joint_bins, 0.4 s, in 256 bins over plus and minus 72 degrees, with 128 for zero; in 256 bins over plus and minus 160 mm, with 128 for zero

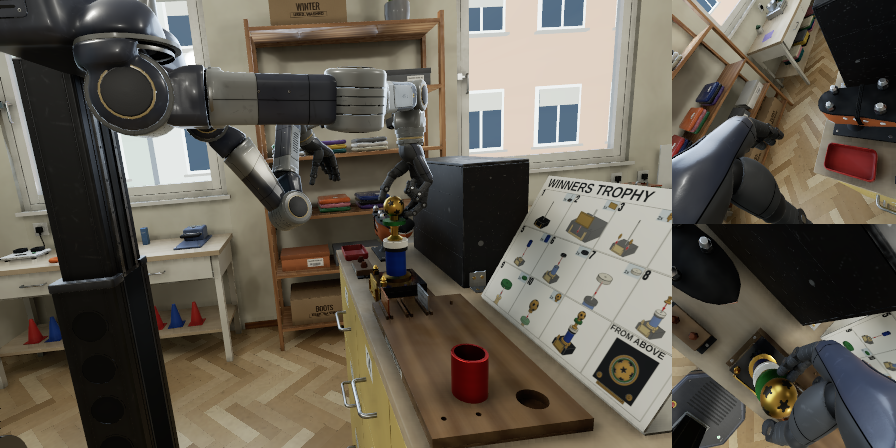R joints -8 87 -81 46 82 -95 47, 507 75 220, -61 -7 -79, 79 10 -61, 54, tips 15 12 124, 24 82 126, 7 81 125, -10 40 66, -22 40 59. L joints 8 39 34 123 -24 -116 -17, 375 430 260, 0 0 -100, -72 -69 0, 96, tips 15 12 123, 21 -106 124, 4 -106 125, -13 -107 122, -28 -104 102. Torso joints 710. Base. Camera 287 -770 361, 9 98 -20, 99 -11 -7

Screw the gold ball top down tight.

118 131 124 120 132 130 44 144 128 128 128 128 128 128 128 128 128 128 128 128 129 127 129 128 128 128 128 128 128 128 255 128 128 128 128 128 128 128 128 128 128 128 128 128 128 128 127 128 128 128
